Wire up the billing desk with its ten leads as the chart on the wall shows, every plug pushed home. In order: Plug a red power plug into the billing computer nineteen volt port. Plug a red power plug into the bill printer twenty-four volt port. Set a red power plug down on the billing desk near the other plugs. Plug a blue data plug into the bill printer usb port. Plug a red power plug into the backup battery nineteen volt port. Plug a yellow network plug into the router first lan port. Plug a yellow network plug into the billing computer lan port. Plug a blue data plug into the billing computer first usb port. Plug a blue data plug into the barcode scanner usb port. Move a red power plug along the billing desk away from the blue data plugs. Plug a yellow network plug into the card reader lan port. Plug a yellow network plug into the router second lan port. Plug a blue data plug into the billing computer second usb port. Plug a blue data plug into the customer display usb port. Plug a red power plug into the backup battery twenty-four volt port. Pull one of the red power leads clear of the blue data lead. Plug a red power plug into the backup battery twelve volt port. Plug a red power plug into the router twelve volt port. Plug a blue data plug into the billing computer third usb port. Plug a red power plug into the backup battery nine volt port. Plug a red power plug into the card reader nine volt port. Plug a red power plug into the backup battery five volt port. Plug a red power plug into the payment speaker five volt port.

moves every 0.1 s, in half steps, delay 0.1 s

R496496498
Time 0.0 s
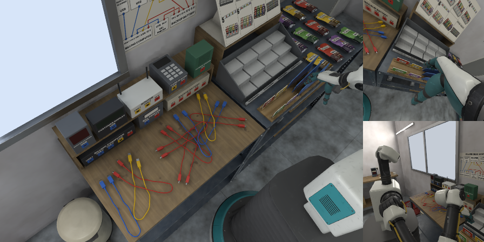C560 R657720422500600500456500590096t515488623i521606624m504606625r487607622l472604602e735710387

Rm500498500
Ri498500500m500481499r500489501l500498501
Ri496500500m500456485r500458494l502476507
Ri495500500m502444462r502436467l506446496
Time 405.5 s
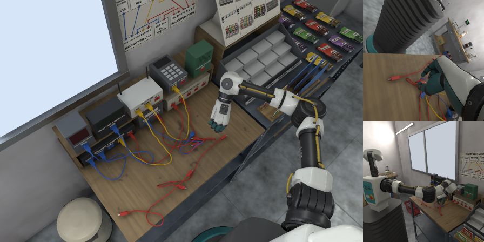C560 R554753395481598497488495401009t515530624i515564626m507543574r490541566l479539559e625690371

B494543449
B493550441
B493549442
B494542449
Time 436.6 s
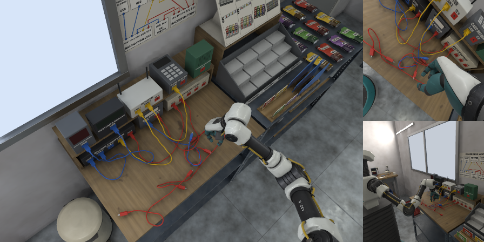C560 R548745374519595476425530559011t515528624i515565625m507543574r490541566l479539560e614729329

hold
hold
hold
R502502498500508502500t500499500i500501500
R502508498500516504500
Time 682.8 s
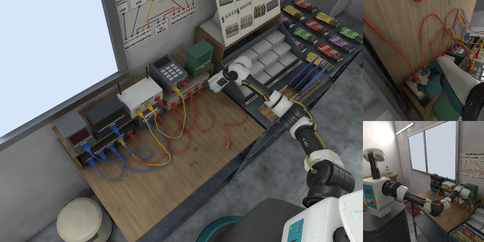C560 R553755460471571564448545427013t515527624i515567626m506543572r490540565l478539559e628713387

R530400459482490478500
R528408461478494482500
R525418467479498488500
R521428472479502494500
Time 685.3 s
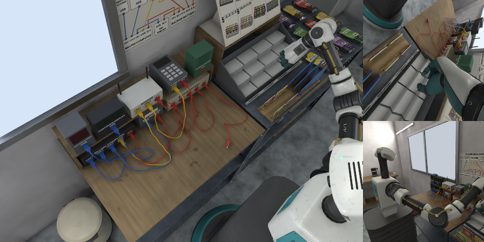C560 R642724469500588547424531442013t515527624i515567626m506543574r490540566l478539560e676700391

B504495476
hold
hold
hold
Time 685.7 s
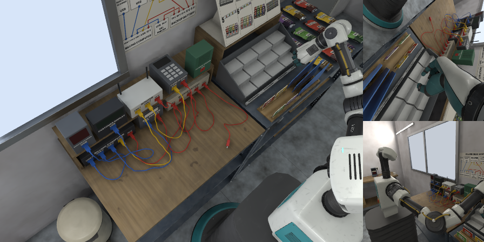C560 R650723469502588548422531446013t515527624i515567626m506543574r490540566l478539560e681700389

hold
hold
R484502483
R467508467500502500500
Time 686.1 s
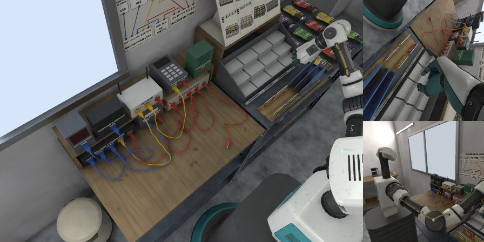C560 R649724469502588548422531446013t515527624i515567626m506543574r490540566l478539560e681700390

R449512449496506498500
R436516440494510499500
R425520433490514499500
R419524428486518499500
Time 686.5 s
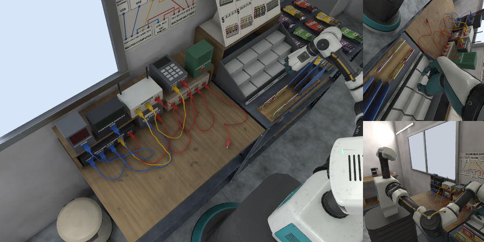C560 R637728457507590544419530450013t515527624i515567626m506543574r490540566l478539560e690693384

R417526428484522500500
R417526428482522500500
R417524430482522502500
R415524428482524502500
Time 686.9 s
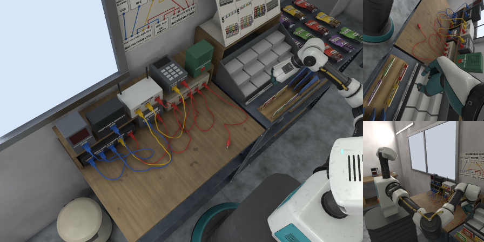C560 R620734442513594531412525459013t515527624i515567626m506543574r490540566l478539560e687702384

R417526428482524500500
R417526428482524500500
R419526430480524502500
R419528430480526504500
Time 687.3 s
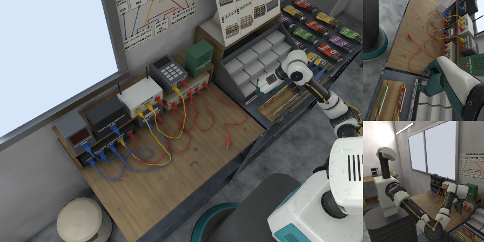C560 R604740427516597516406520472013t515527624i515567626m506543574r490540566l478539560e673723384

R421530431478526504500
R421530431478528504500
R425530433477528506500
R429530437477530506500
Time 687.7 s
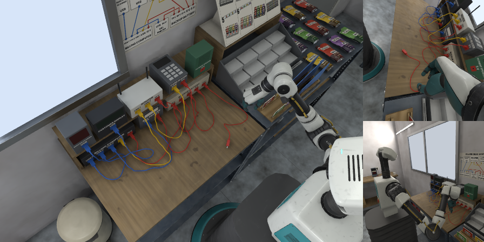C560 R590746414515599500402514486013t515527624i515567626m506543574r490540566l478539560e659736380

R438530446477528508500
R445530451477528510500
R458532460477528510500
R467530467479528512500
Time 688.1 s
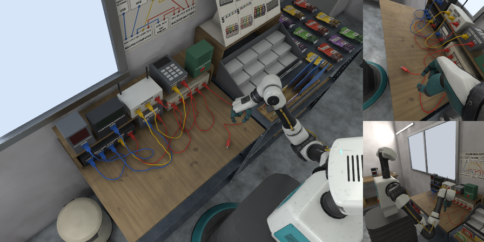C560 R576753402505597478400507507013t515527624i515567626m506543574r490540566l478539560e645750368

R476530476479526512500
R482530482483524512500
R489536487487518509500
R491540489491512507500
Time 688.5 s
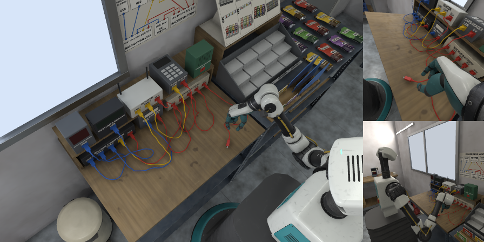C560 R572760398494594466403501522013t515527624i515567626m506543574r490540566l478539560e649753361

R493534495494508505500
R496524496
R500516498
R500510498
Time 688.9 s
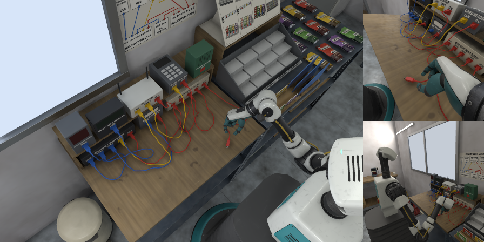C560 R571766397490593463403500526013t515527624i515567626m506543574r490540566l478539560e650755358

hold
hold
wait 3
R497500488
R494502478
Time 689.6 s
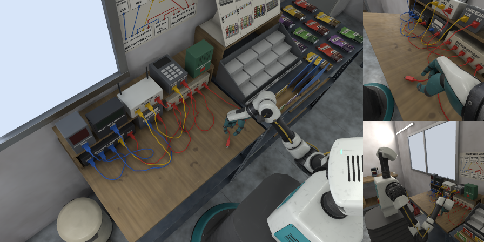C560 R571767397490593464403500526013t515527624i515567626m506543574r490540566l478539560e650756356

R491506471
R491508469
R493510471
R494514477
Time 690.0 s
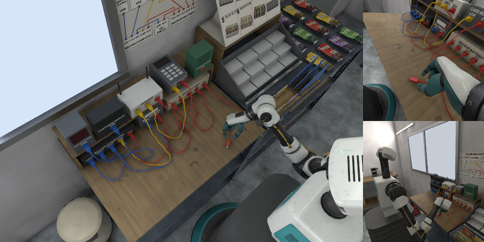C560 R570769392490593464403500526013t515527624i515567626m506543574r490540566l478539560e647759350

R496518484
R497518490
R498514496
R498510498
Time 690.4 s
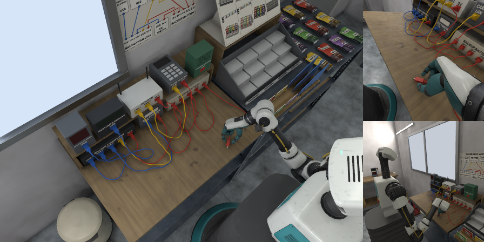C560 R569773389490593464403500526013t515527624i515567626m506543574r490540566l478539560e646760346

R500504498
hold
hold
hold
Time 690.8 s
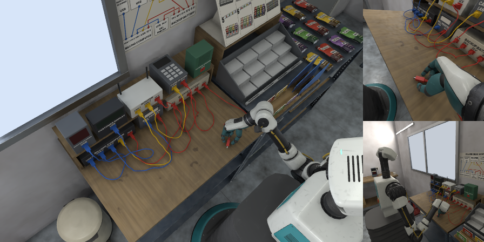C560 R570774389490593464403500526013t515527624i515567626m506543574r490540566l478539560e646760346

hold
hold
R498498500
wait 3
Rt500504501i500494500
hold
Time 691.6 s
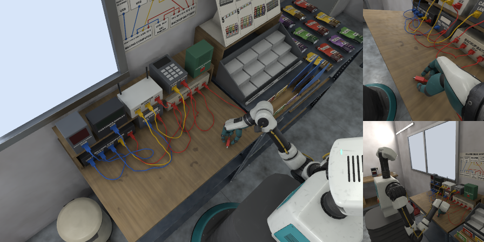C560 R569774389490593464403500526012t515527624i515566626m506543574r490540566l478539560e646760346

Rt500504500i500494500
Rt500506500i501494500
Rt500506500i501494500
Ri501493500
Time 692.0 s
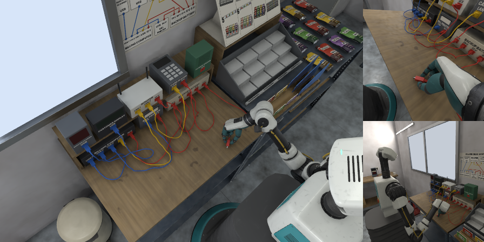C560 R569774389490593464403500526004t515532625i516559626m506543574r490540566l478539560e646760346

Rt501505498i501493498
Rt502515494i503484493m500500498r500500498l501500498
Rt503525490i505476488m500500497r500500497
Rt503527488i505475487m500500497l501500497
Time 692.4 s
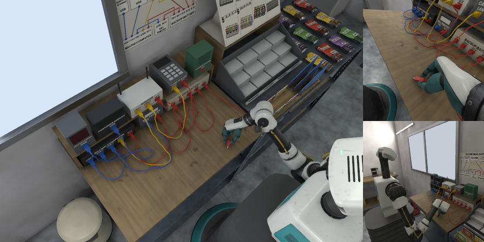C560 R569774389490593464403500526001t515534624i516556625m506543572r490540564l479539558e646760346

Rt503527489i505475488m500500497r500500497
Ri505475488m500500497r500500497l501500497
Rm500500497
Rm500500497r500500497l500500498
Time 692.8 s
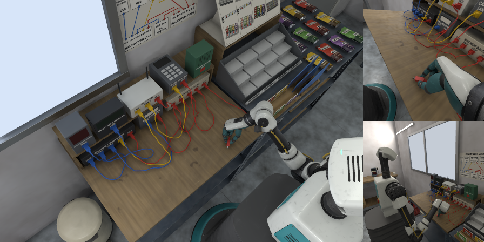C560 R569774389490593464403500526000t515534624i516556625m506543569r490540561l479539556e646760346

Rm500500497l500500498
R500494498
R500478498500506498500m500500497r500501498l500501498
R500458498497512494500
R500436500495518492500
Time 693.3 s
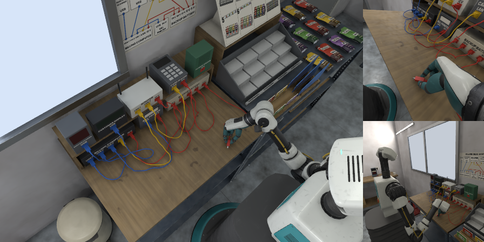C560 R570772389490593464404501528001t515534624i516556625m506544565r490540558l479540553e645760347

R500422504493522491500m500501498r500501499l500501499
R501422514497530492500
R503430526501536494500
R499446532504538498500t504527489r499501499l500501499
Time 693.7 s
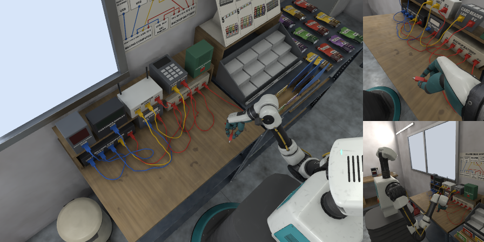C560 R570757391488592463411507545001t515534624i516556625m506545563r490541557l478541552e641758353

R495460535504538500500
R493470535504540502500
R491474535504540504500
R491476535505540506500
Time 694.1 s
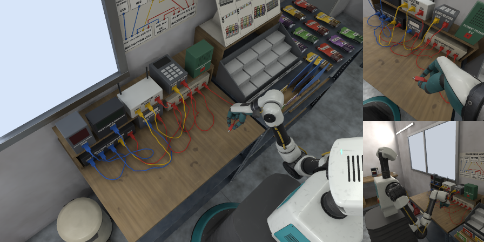C560 R569750399479593469427506568001t515534624i516556625m506545563r490542556l478542551e635758353

R491478535505540506500
R493480533502540504500
R493480533500540504500
R493480533500540504500
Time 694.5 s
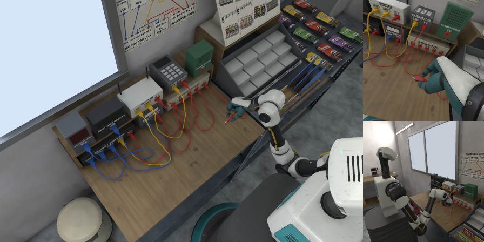C560 R567746406469592478445502584001t515534624i516556625m506545563r490542556l478542551e628759351

R491480535498540504500
R489482535498540504500
R490482537496540504500
R490480537496540502500
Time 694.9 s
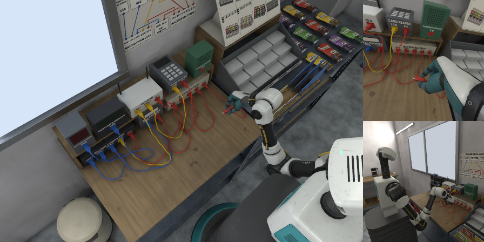C560 R565743414461591486471502596001t515534624i516556625m506545563r490542556l478542551e618757350

R488478539496540502500
R486480542496540500500
R484480544496540500500
R484478544496538498500
